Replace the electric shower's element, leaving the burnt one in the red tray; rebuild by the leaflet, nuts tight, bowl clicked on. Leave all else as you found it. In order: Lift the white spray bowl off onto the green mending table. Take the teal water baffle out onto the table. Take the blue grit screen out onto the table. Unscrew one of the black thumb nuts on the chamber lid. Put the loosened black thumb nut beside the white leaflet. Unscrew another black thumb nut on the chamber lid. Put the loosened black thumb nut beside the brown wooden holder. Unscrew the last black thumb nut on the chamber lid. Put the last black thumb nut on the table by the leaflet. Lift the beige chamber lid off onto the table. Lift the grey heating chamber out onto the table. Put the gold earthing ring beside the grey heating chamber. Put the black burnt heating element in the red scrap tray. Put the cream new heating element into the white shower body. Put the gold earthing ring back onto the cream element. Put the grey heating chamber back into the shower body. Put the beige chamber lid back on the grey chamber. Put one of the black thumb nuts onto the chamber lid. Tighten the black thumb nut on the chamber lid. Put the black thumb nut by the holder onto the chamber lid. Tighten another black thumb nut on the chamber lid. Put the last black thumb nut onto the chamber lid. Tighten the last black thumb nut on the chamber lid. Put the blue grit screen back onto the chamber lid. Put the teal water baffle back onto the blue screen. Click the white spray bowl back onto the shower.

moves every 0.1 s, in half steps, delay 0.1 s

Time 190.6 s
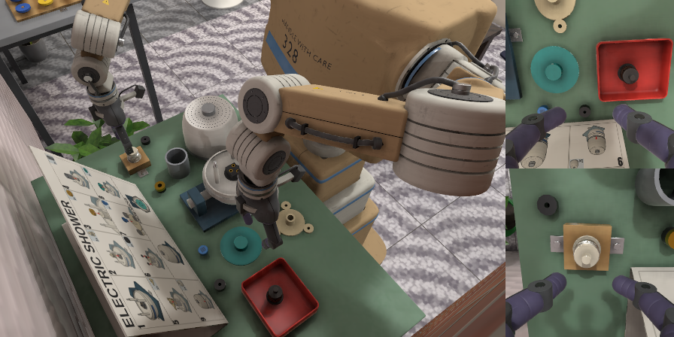C553 R423683405500600500556500417040t500471646i500528647e441590452 L504659333500600500556500417036t500527646i500474646e551570312

R509540511 Lt500488497i500517495
R507538509 Lt500504501i500493502
R503530504
R502516500
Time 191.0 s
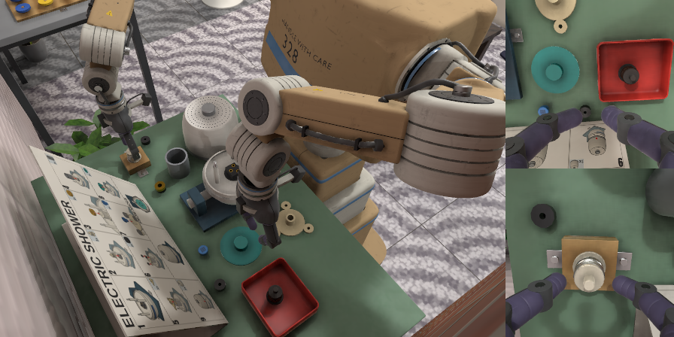C553 R424691406500600500556500417040t500471646i500528647e440595452 L504659333500600500556500417021t500521645i500483644e551570312

hold
hold
hold
Rt500506500i500494500
Rt500503499i500496499
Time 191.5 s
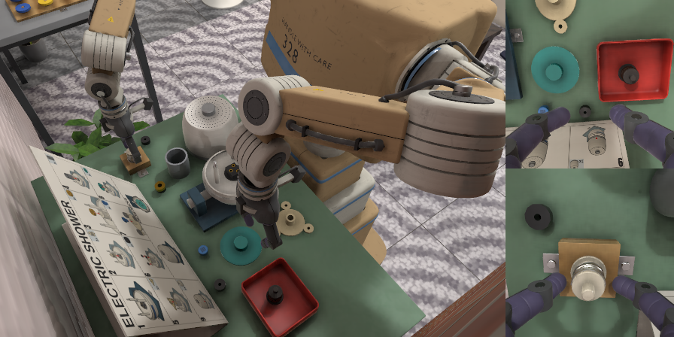C553 R424693406500600500556500417040t500471646i500528647e440596452 L504659333500600500556500417034t500526646i500475646e551570312

Rt500510497i500486496
Rt500505500i500495500
Rt500503501
Rt500503499i500494498
